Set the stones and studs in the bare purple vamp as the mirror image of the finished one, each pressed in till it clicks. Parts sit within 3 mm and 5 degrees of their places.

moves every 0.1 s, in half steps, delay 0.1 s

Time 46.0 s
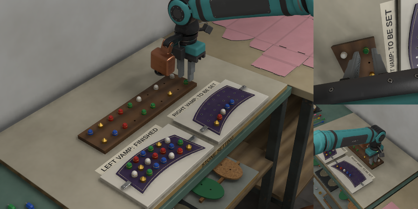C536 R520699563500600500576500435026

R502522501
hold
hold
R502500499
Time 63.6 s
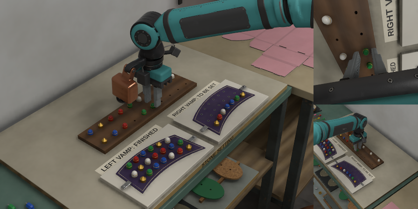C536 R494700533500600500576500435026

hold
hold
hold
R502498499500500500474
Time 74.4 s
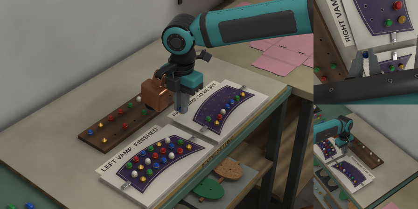C536 R517694516500600500576500435013

R605508525
R568508516
hold
hold
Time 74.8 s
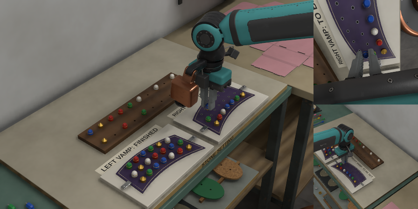C536 R534695520500600500576500435013

hold
hold
R502512499
R502524499
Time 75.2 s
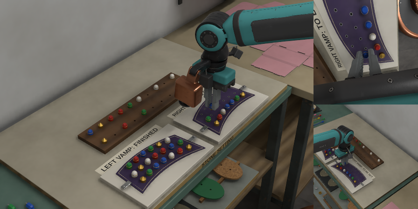C536 R536695521500600500576500435013

R502530499
R502528499
R502522499
R502518499
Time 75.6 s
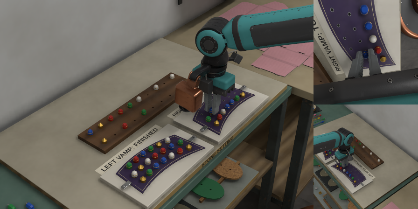C536 R536699521500600500576500435013

hold
hold
hold
R502500499
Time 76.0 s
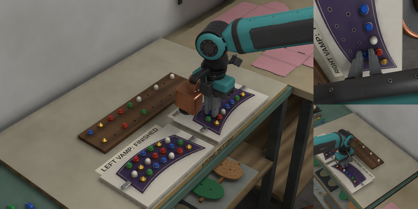C536 R536701521500600500576500435013

hold
hold
R502500499500500500510
R502500499500500500505
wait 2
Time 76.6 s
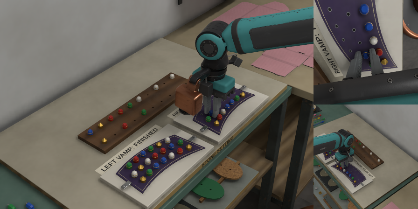C536 R536702521500600500576500435018

R501488498
R500474500
R501466498
R502468499
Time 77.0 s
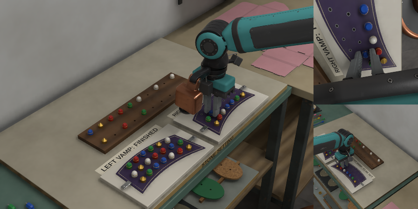C536 R536700521500600500576500435018

R502478499
hold
hold
hold
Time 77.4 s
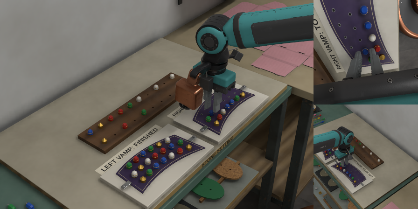C536 R536697521500600500576500435018

R502496501500500500482
hold
hold
R501498498
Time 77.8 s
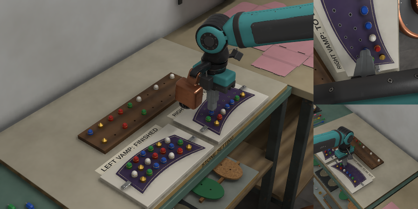C536 R536697521500600500576500435000

R501504498
R501512498
R502524499
R502532499
R502530499
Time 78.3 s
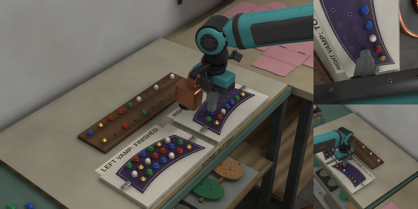C536 R536698521500600500576500435000

hold
R502528499
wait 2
R502504499
R499484498501500498526
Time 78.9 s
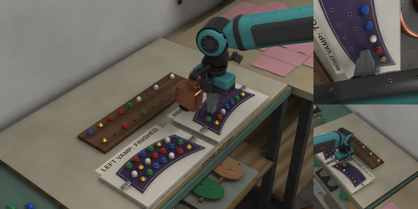C536 R536699521499600500576501435000

R483474495
R459470492500500500500
R427474486
R399486482
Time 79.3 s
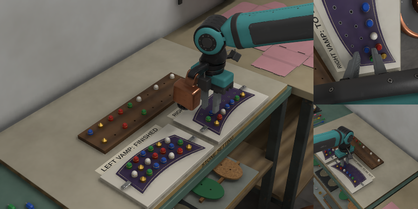C536 R534696520500600500576500435026

R379492478
R370496475
R368498475
R367498477
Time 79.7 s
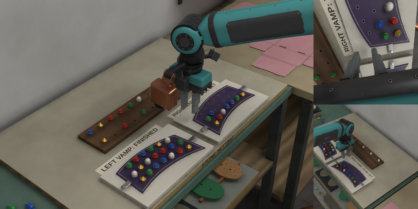C536 R517695518500600500576500435026

R367498477
R367498477
R367500477
R369504477
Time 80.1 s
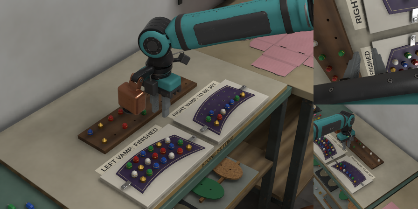C536 R497695514500600500576500435026

R387512481
R409518483
R443516489
hold
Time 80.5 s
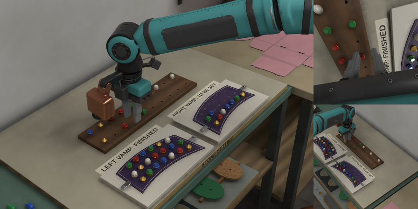C536 R479697511501600500576500435026

hold
hold
hold
R502512501
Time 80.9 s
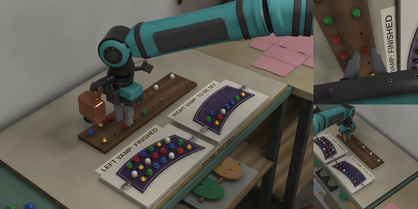C536 R475698510500600500576500435026

R502524501
R502528501
R502520499
hold
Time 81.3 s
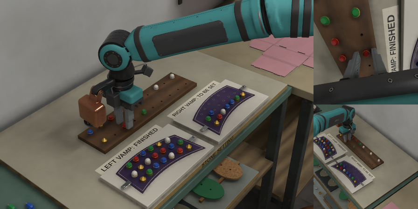C536 R475702510500600500576500435026

R502502499
hold
R502498501500500500474
hold
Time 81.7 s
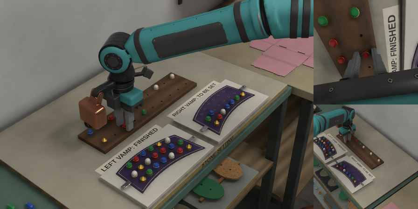C536 R475702510500600500576500435026

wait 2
R502494499
R502478499
R506458500
R524446505
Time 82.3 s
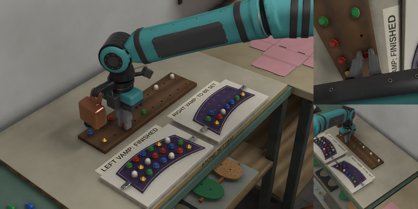C536 R475701510500600500576500435013

R547444510
R582458520
R611474527
R633488531
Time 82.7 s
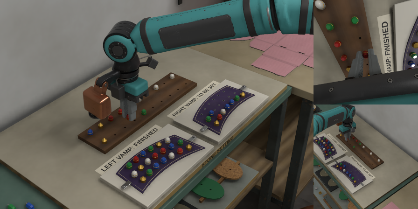C536 R480695512500600500576500435013

R640494534
R645496533
R644496535
R646498536
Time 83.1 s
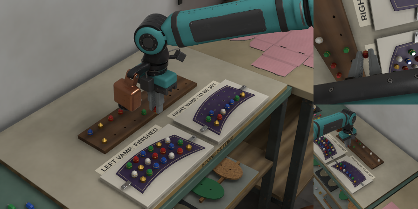C536 R499693517500600500576500435013

R644498535
R644500535
R642502534
R625506529
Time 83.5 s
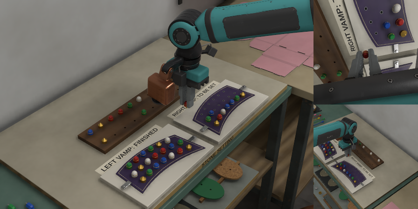C536 R521693522500600500576500435013

R599508524
R564508515
hold
hold
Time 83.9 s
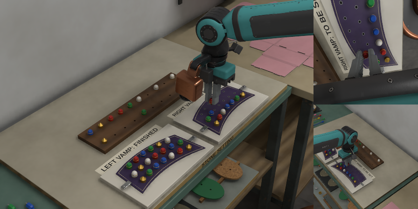C536 R537695527500600500576500435013

hold
hold
R503510497
R503524497
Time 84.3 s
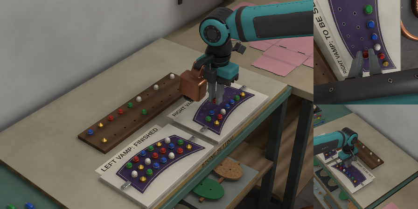C536 R539695527500600500576500435013

R503530497
R502530499
R502522499
R502518499
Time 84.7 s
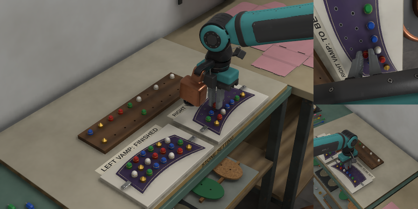C536 R539699527500600500576500435013

hold
R502508499
hold
hold
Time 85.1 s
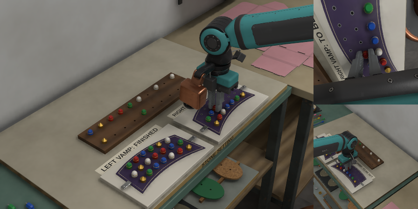C536 R539701527500600500576500435013

R502500499500500500510
R502500499500500500505
hold
hold
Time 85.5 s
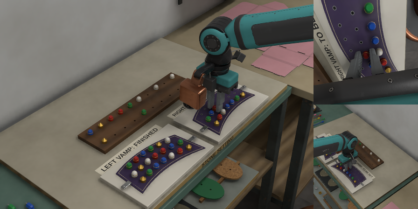C536 R539702527500600500576500435018

R502488499
R502474499
R502466499
R502468499
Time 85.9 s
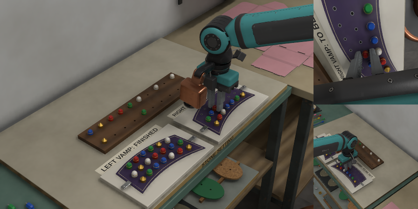C536 R539699527500600500576500435018

R501476498
hold
hold
hold
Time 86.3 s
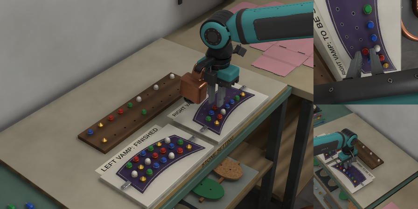C536 R539697527500600500576500435018

R502498501500500500482
hold
hold
hold
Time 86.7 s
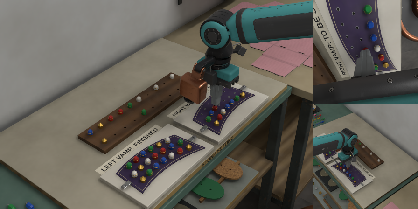C536 R539697527500600500576500435000

R501502498
R501512498
R502522499
R502532499
R502530499
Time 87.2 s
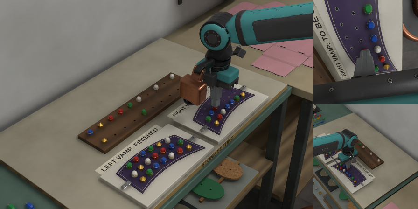C536 R539698527500600500576500435000

R502528499
hold
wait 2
R502504499
R499484498499500498526
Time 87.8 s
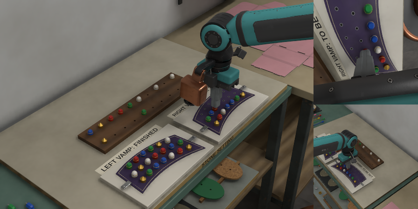C536 R539699527499600500576501435000

R480474498
R454470499
R417474498
R387486500
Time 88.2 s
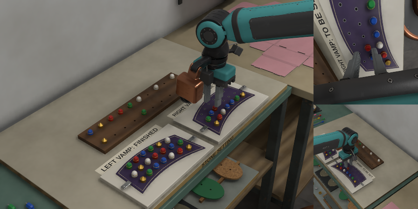C536 R534696527500600500576499435026

R365492499
R354496500
R350496499
R350498499
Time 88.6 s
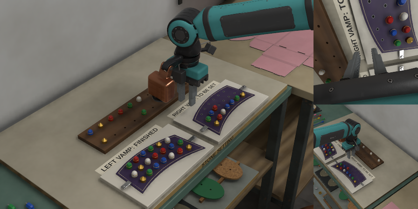C536 R516695527501600500576499435026

R350498499
R352498499
R352500499
R356504500
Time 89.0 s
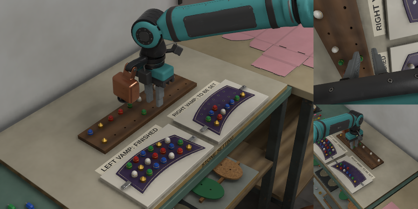C536 R493695527501600500576499435026

R373512499
R398518501
R435516499
hold
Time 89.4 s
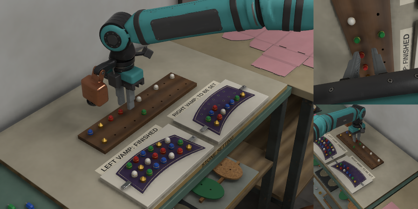C536 R472697527501600500576499435026

hold
hold
hold
R500512500
R500524500
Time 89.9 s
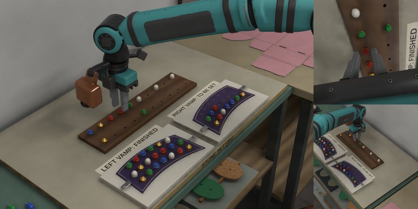C536 R471698527501600500576499435026

R502528501
R502522501
hold
hold
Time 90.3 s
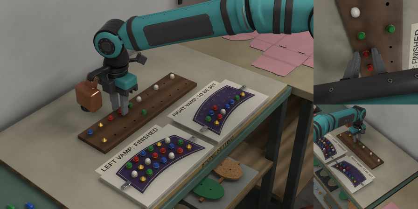C536 R471702527501600500576499435026

hold
R502498499500500500474
hold
hold
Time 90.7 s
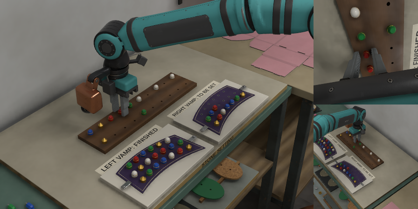C536 R471702527501600500576499435014

hold
R502494499
R502478499
R506460500
R525446501
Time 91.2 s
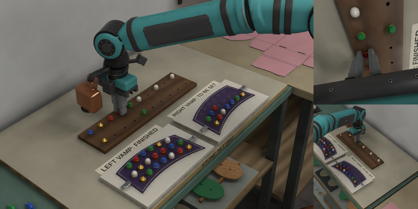C536 R471701527501600500576499435013

R551444503
R590456506
R625472508
R648486509
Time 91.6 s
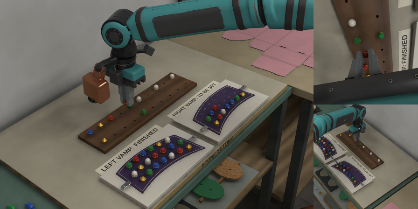C536 R481694528500600500576499435013

R658494510
R660496510
R662498511
R662498511
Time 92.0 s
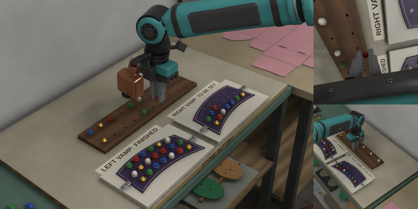C536 R501693529500600500576500435013

R662498511
R662500511
R658502510
R639506509
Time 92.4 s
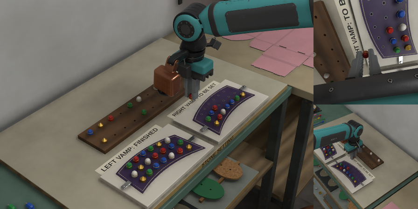C536 R525694531500600499576500435013

R611508506
R572508503
hold
hold
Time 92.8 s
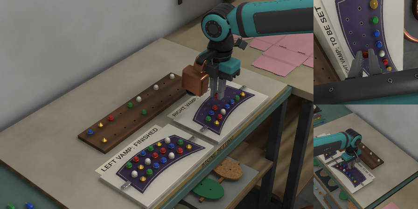C536 R542695533500600500576500435013

hold
hold
R502512499
R504524499
R504530501
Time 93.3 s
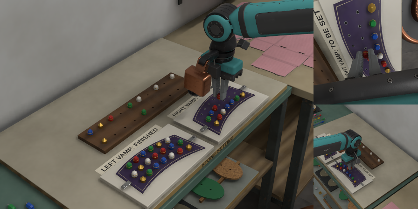C536 R543695533501600500576499435013

R502528501
R500522500
R501518498
hold
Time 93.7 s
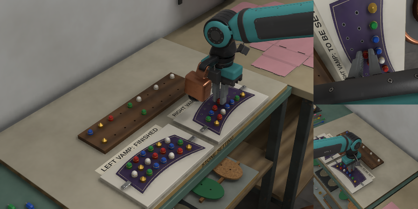C536 R543700533501600500576499435013

hold
hold
R502500499499500502510
R502500499500500500505
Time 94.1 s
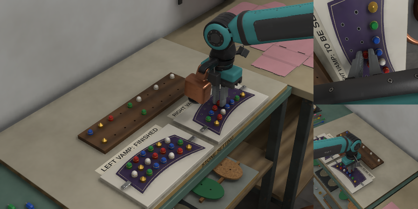C536 R543701533501600500576499435013

hold
hold
hold
hold
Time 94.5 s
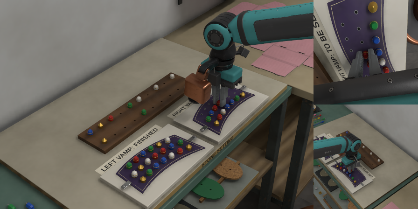C536 R543701533501600500576499435017

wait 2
R501496498
R500482500
R502468501
R502466501
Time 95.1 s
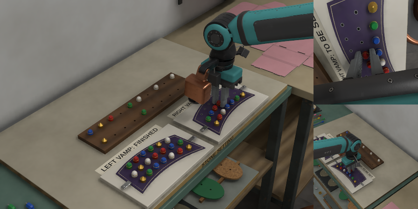C536 R543701533501600500576499435018

R502472499
R502482499
hold
hold
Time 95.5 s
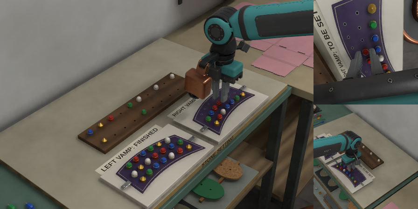C536 R543697533501600500576499435018

R501498498499500502482
R501498498
hold
hold
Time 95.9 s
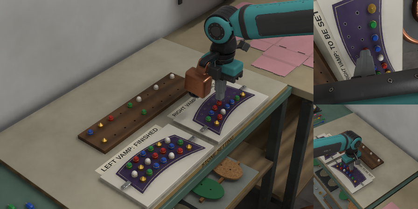C536 R543697533500600499576500435000

R502500501
R502508501
R502518499
R501528498
R501532498
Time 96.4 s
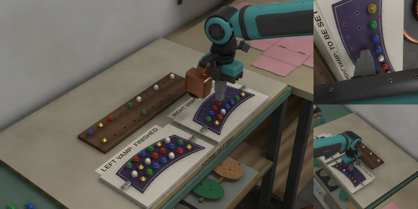C536 R543698533500600499576500435000

R501528498
hold
R501528498501500498500
hold
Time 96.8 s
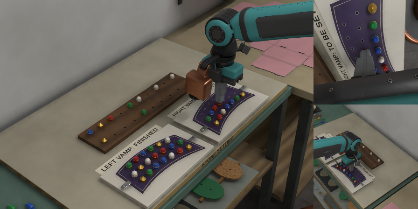C536 R543699533499600500576500435000

hold
hold
R501504498
R499484502500500500526
R488474513
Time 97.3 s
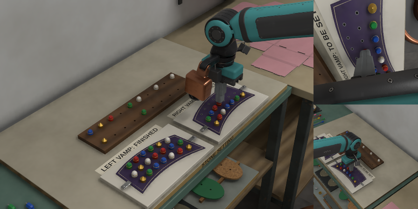C536 R543699533500600500576500435000

R474468532500500500500
R454474557
R437486579
R424492594
